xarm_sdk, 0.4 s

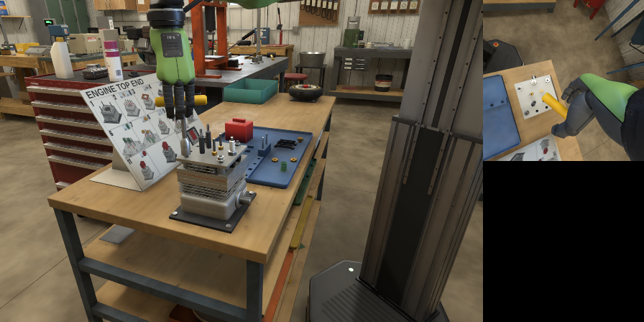R 642 -171 1101, -16 -57 -81, 20 78 -59, 59, tips 15 10 124, 21 84 125, 4 84 125, -12 85 122. Base. Camera 867 413 1240, -49 -77 -42, -84 54 -1
arm.set_servo_cartesian([641.7, -170.7, 1100.9, -144.0, -0.5, 165.2])
arm.set_gripper_position(526)
arm.move_thumb(14.9, 9.5, 124.2)
arm.move_index(21.3, 83.9, 125.1)
arm.move_middle(3.7, 84.0, 125.3)
arm.move_ring(-12.2, 85.0, 121.9)
base.move(0.0, 0.0, 0.0)

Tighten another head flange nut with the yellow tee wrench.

arm.set_servo_cartesian([641.8, -170.8, 1110.7, -144.0, -0.5, 165.2])
arm.set_gripper_position(525)
arm.move_thumb(14.9, 9.9, 124.1)
arm.move_index(21.3, 84.1, 125.1)
arm.move_middle(3.8, 84.2, 125.4)
arm.move_ring(-12.1, 85.2, 121.9)
base.move(0.3, 0.0, 0.0)
